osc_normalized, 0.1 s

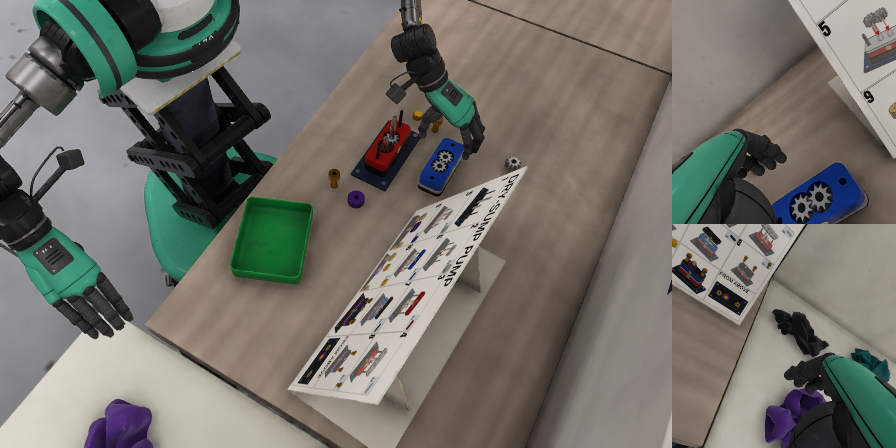R 462 -480 208, 0 0 -100, 100 0 0, 96, tips 15 -12 123, 21 106 124, 4 106 125, -13 107 122, -28 104 102. L 631 188 97, 1 0 -100, -98 -21 -1, 82, tips 15 2 124, 21 -95 126, 4 -96 125, -12 -96 122, -28 -96 106. Base. Camera 953 -508 997, -34 39 -86, 74 67 1

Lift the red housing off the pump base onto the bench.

[0.000, 0.000, 0.000, 0.000, 0.000, 0.000, -1.00, 0.000, 0.000, 0.000, 0.000, 0.000, 0.000, 0.000, 0.000, 0.000, 0.000, 0.000, 0.000, 0.000, 0.000, 0.000, -0.095, -0.035, 0.084, 0.000, 0.000, 0.000, -0.60, 0.001, -0.025, 0.006, 0.000, 0.000, 0.000, 0.000, -0.010, 0.000, 0.000, 0.000, 0.000, 0.000, 0.013, 0.008, 0.000, 0.000, 0.000]
